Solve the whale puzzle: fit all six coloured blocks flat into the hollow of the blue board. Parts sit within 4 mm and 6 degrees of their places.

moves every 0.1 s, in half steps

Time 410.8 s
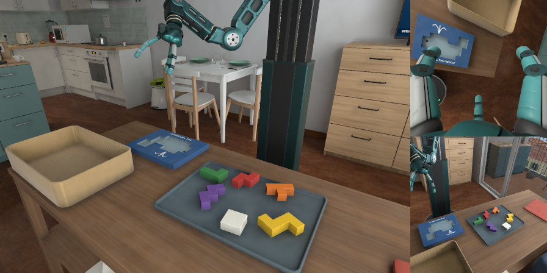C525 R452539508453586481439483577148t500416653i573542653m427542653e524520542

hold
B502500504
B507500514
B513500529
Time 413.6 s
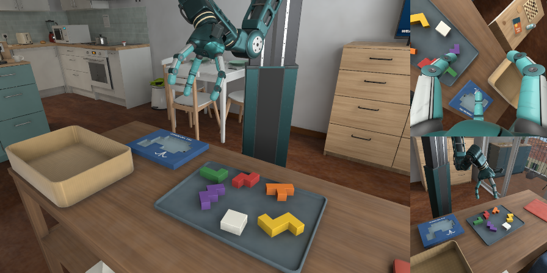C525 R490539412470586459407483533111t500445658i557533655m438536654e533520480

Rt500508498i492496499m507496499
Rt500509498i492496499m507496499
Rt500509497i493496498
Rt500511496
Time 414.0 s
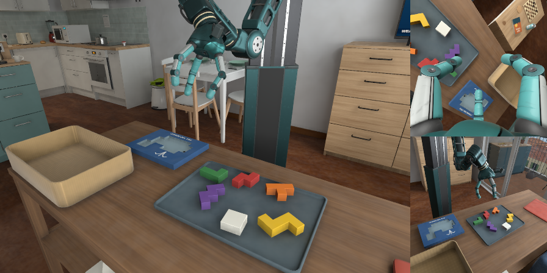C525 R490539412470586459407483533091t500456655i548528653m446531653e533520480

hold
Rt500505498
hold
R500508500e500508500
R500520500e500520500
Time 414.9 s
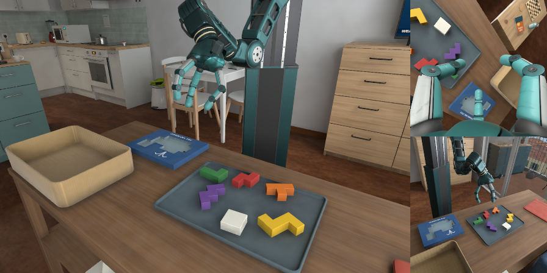C525 R490550412470586459407483533086t500463653i547527652m446531653e533529481

R500540500e500542500
R500538500e498540498
R500542500e500542500
R500542500e500542500
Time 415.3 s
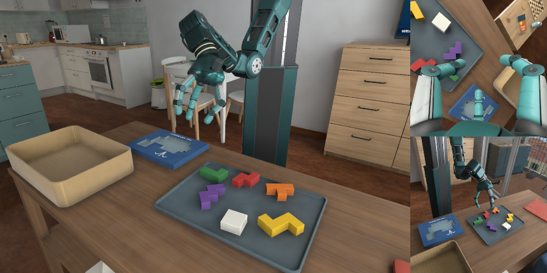C525 R490559412470586459407483533086t500463653i547527652m446531653e533538481

R500540500e500542500
R500540500e500542500
R500540500e500542500
R500536500e498540498
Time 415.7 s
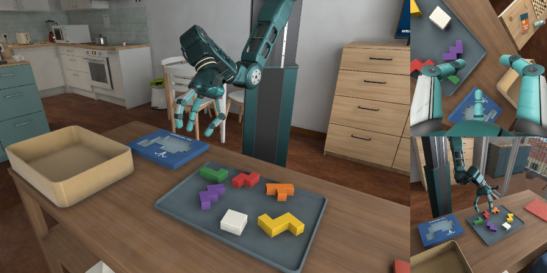C525 R490568412470586459407483533086t500463653i547527652m446531653e533547481

R500524500e496534496
hold
hold
hold
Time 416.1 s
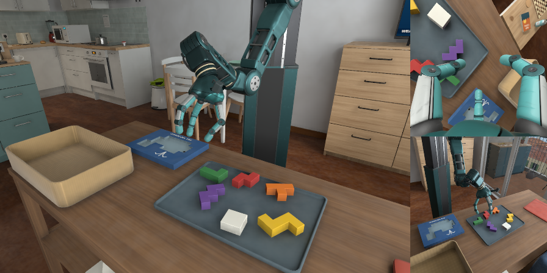C525 R490570412470586459407483533086t500463653i547527652m446531653e532552480

hold
hold
R512510490502508494500
R527520475502520486500
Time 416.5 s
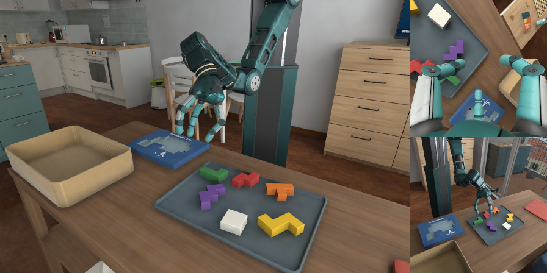C525 R491571412471587460408485535086t500463653i547527652m446531653e533552480

R543530459503532476500
R556538448503540468500
R564542442499546466500
R568546442495548468500
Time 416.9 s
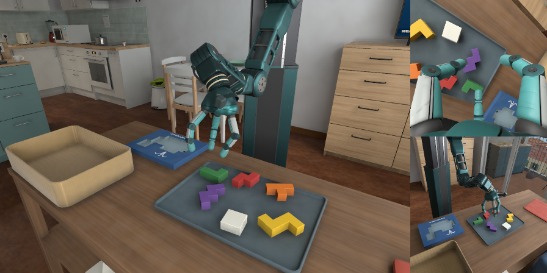C525 R502579402480593469420503560086t500463653i547527652m446531653e538552476

R568546442489550472500
R570546442487552474500
R572546442487552476500
R570546442491550478500
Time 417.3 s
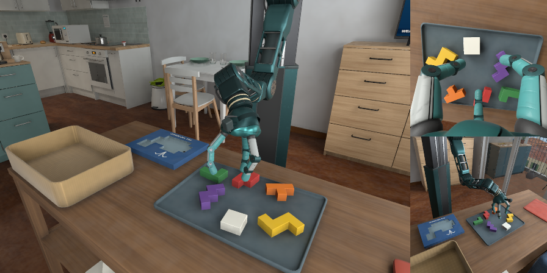C525 R517589389487594469450521584086t500463653i547527652m446531653e548556477

R564544444501548478500
R560540446513544478500
R554536448525542479500
R550532450531538481500
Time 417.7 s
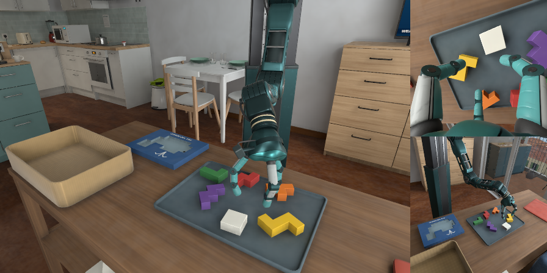C525 R530598378494598482484517597086t500463653i547527652m446531653e553552467

R541524461528532487500
R529516473520524491500
R518510485512514496500
R510504492506508498500
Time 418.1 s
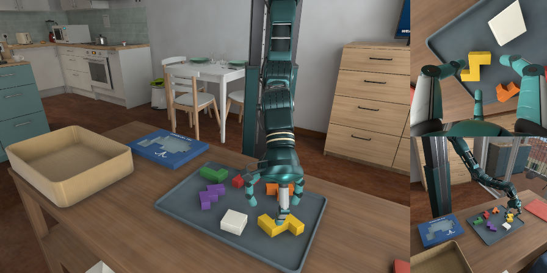C525 R537602372500600499503501600086t500463653i547527652m446531653e554542454

R506502496
R504502498500502500500
hold
hold
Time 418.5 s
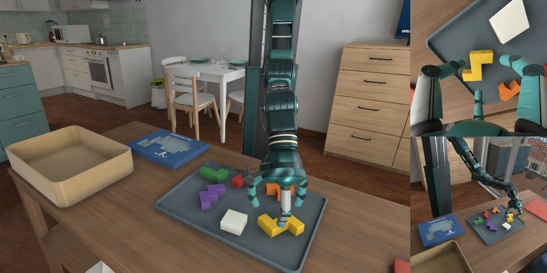C525 R538603371500600500505500600086t500463653i547527652m446531653e554541453

hold
R502508500
R502516500
R502522500
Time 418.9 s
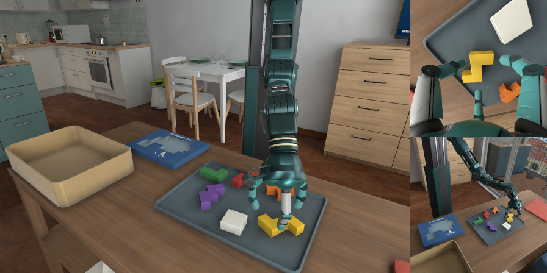C525 R539605371500600500505500600086t500463653i547527652m446531653e554541453

R502526500500502500500
R502524500
R500520500
R500512500
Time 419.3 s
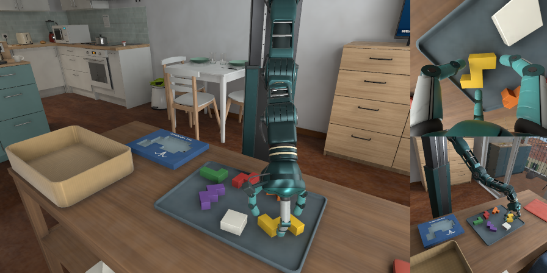C525 R539610371500600500506500600086t500463653i547527652m446531653e554540452

R500508500
hold
hold
hold
Rt500512500i490494500m509495500
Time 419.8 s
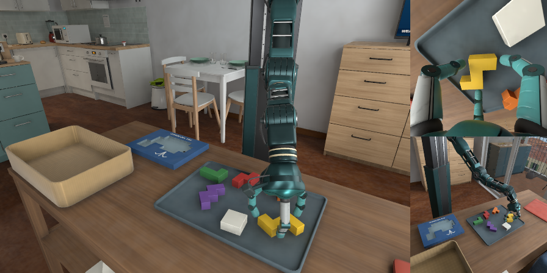C525 R539611371500600500506500600085t500463653i546527652m446531653e554540452

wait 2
Rt500504500
Rt500506499i493496500m503498500
Rt500508498i491495499m504497500
Rt500509497i488493499m506497500
Rt500510496i486492498m507496499
Rt500511495i484491497m508495499
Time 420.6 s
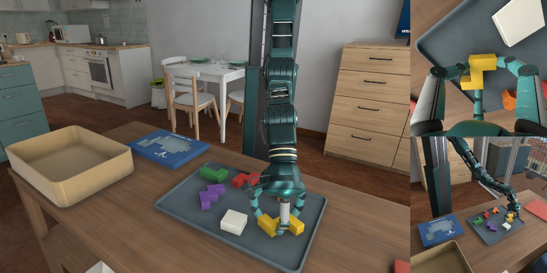C525 R539611371500600500506500600067t500473653i539523653m454527653e554540452

Rt500512494i482490495m509495498
hold
hold
R500494500
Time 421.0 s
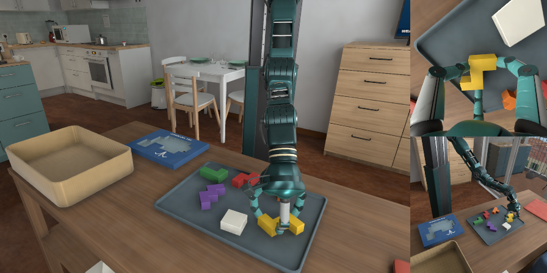C525 R539611371500600500506500600066t500474652i539522653m454526652e554540452

R500486500
R500472500
R500464500
R500466500
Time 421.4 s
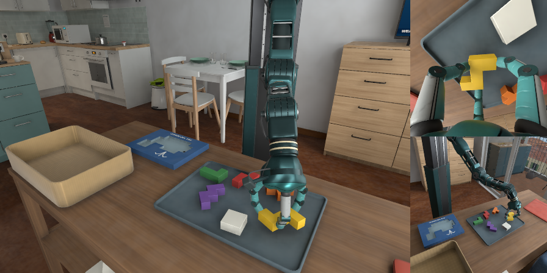C525 R539606371500600500506500600066t500474652i539522653m454526652e555541453

R500476500
R500488500
R500494498
hold
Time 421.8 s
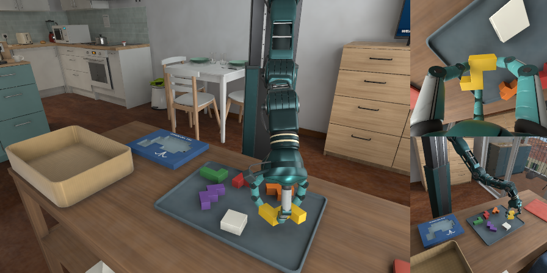C525 R539602371500600500506500600066t500474652i539522653m454526652e555541453

hold
hold
R490496512498498502500
R481490527492496502500
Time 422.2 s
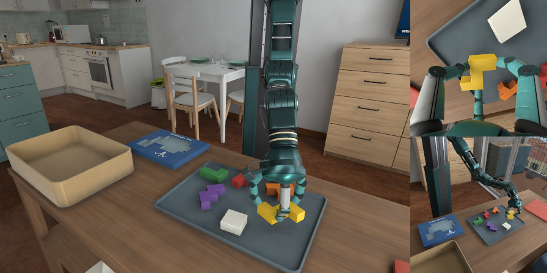C525 R537602373499600499505501600066t500474652i539522653m454526652e555542454

R466486549484494505500
R450480570478492509500
R443478584474492511500
R439478590474492513500
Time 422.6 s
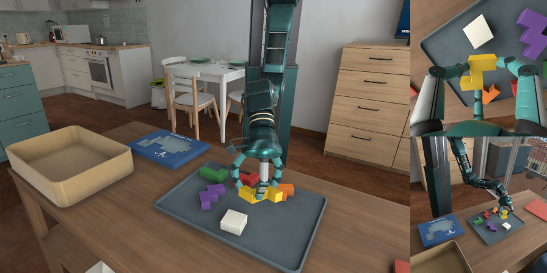C525 R527597387493598481499519598066t500474652i539522653m454526652e554555473

R437482590478492515500
R437486590484492515500
R437490590492492514500
R435494590498492512500
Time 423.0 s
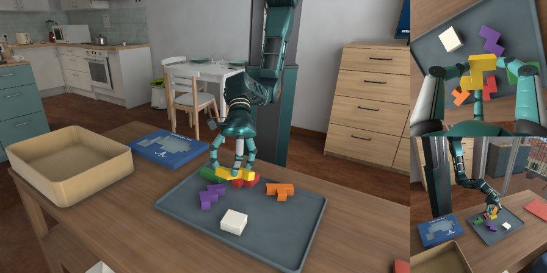C525 R513594406485594471490528596066t500474652i539522653m454526652e555563491

R435496588504492510500
R437498588508492508500
R437498588510494508500
R435498588510494510500
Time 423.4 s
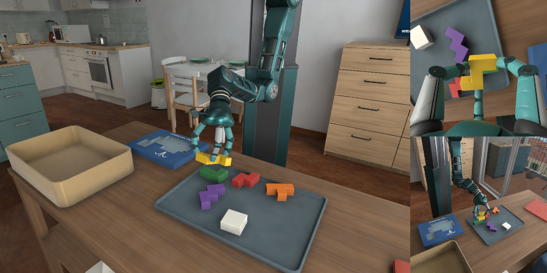C525 R499593426480595474483523596066t500474652i539522653m454526652e554565499

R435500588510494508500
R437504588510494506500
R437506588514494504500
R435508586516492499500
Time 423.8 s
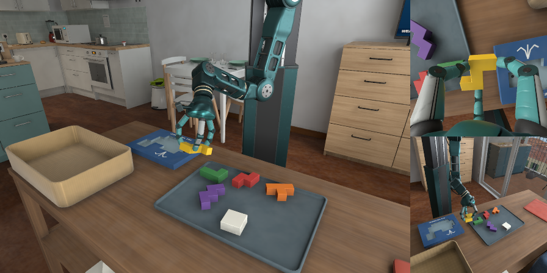C525 R485594445478596481478514596066t500474652i539522653m454526652e550564502

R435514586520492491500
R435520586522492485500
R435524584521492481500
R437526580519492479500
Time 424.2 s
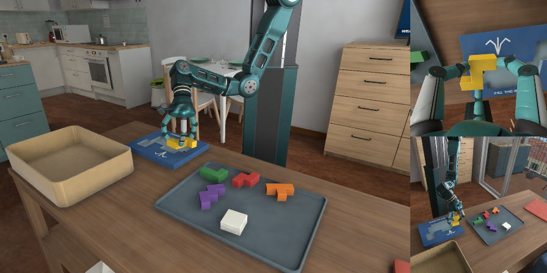C525 R471599464490599494472503596066t500474652i539522653m454526652e536560503

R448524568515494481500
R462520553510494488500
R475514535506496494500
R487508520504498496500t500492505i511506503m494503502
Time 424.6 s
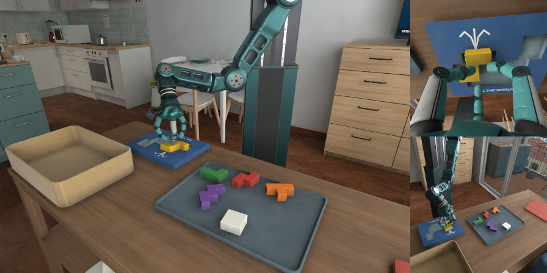C525 R464603474499600500469500595040t500485648i523513649m462522651e524554504

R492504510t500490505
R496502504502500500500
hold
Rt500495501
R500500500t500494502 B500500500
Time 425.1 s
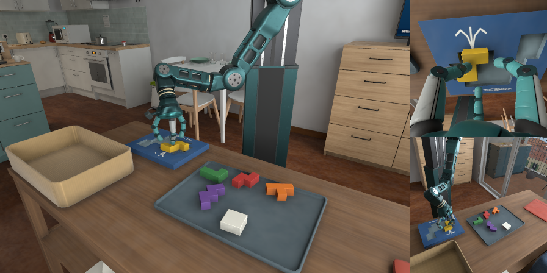C525 R463603475499600501468499595062t500476652i537521653m455526653e523553504

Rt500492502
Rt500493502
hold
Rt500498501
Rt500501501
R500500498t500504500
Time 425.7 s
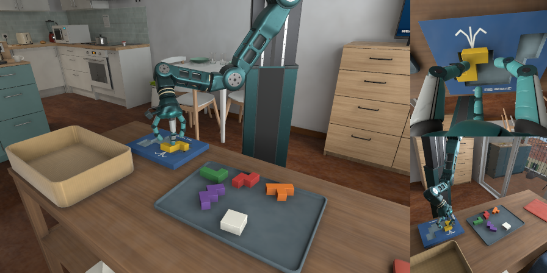C525 R463603475499600501468499595065t500472653i537521653m455526653e523553504

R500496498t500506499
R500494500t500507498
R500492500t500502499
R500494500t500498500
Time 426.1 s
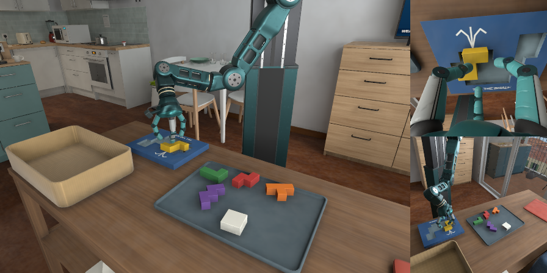C525 R463602475499600501468499595061t500478652i537521653m455526653e523553504

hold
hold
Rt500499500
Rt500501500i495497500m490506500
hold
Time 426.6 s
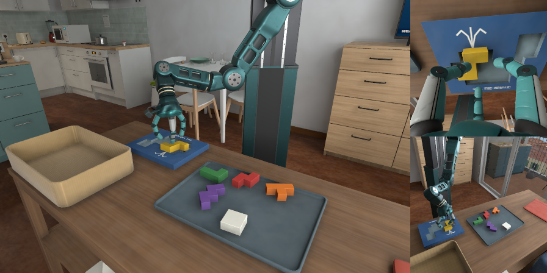C525 R463602475499600501468499595064t500476652i535520653m451528653e522553504

hold
hold
hold
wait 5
R512490492498500504500
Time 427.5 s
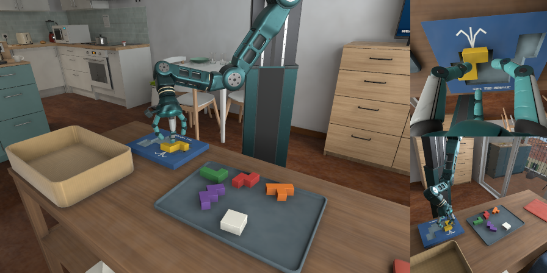C525 R463602475499600501468499595066t500477652i532518653m446531653e522553504

R525480479494502510500
R545470463489504518500
R558462450485506525500
R570460444481508525500
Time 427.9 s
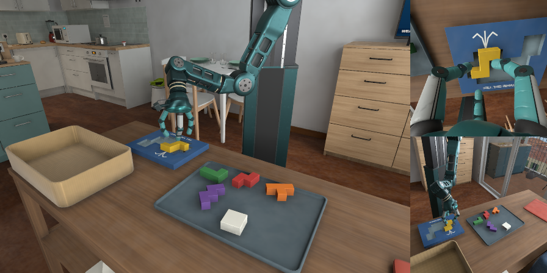C525 R471596468486599494471502596066t500477652i532518653m446531653e535559504

R574466438481508523500
R574478436482508513500
R574486434484506503500
R574492432488506496500
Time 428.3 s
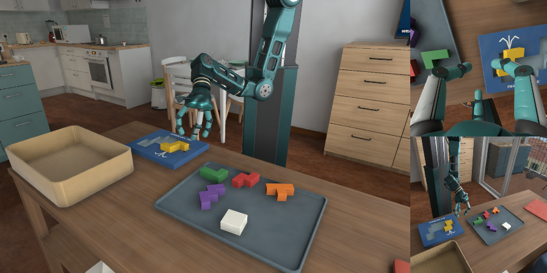C525 R487590454476595482476512596066t500477652i532518653m446531653e551565505

R574498430490508494500
R574502430492508492500
R574506432494506488500
R572514432499506484500
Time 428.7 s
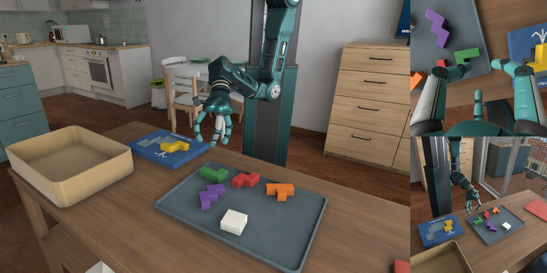C525 R503590438480596478482518597066t500477652i532518653m446531653e559566505

R568522432507506482500
R566530432515508479500
R562538434521508479500
R550536446521506483500
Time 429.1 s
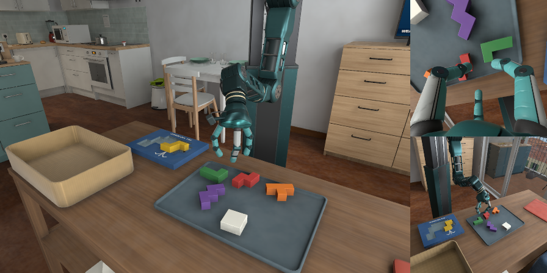C525 R518597424493599490490509599066t500477652i532518653m446531653e557565497

R537530461518504487500
R525522475510504492500
R516512485504502496500
R508506492502500498500
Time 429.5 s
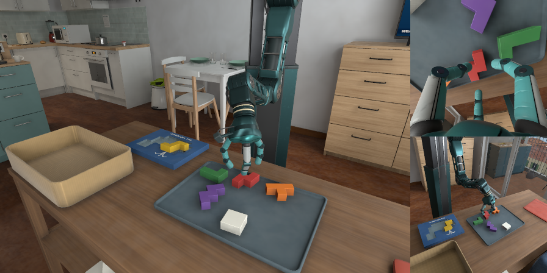C525 R524602418499600500493500600066t500477652i532518653m446531653e555563491

R504502496
R502502498
hold
hold
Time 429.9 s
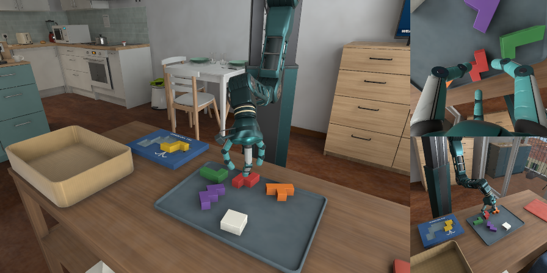C525 R525602418500600500493500600066t500477652i532518653m446531653e555563490

hold
R500508500
R500518500500502500500
R500526500
R500528500
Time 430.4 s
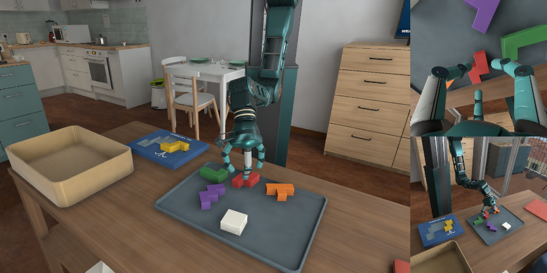C525 R525605418500600500494500600066t500477652i532518653m446531653e556563491

R500526500
R500522500
R500516500
R500510500
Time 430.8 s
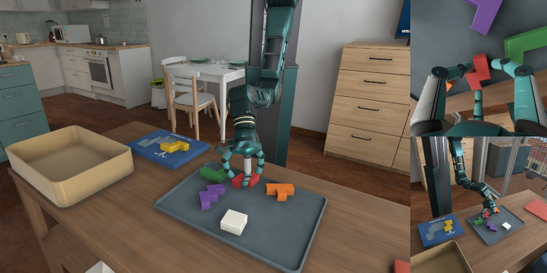C525 R525610417500600500494500600066t500477652i532518653m446531653e556563492

hold
hold
hold
Rt500511500i490494500m508496500
hold
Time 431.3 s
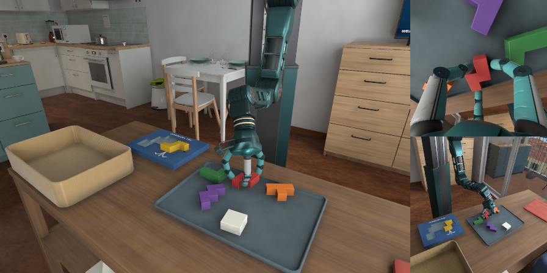C525 R524611417500600500494500600057t500482653i528516653m449530653e556563492

hold
Rt500505500
Rt500506499i493496498m505497499
Rt500509498i490494497m508496499
Rt500510496i488493496m510494498
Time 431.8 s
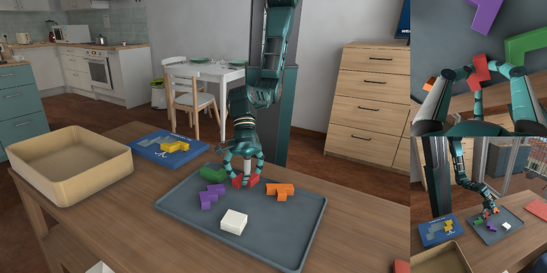C525 R524611417500600500494500600049t500486654i525514654m451528652e556563492

Rt500511494i486492494m511494498
Rt500512493i484491493m512493498
Rt500513491i482490491m514492498
hold
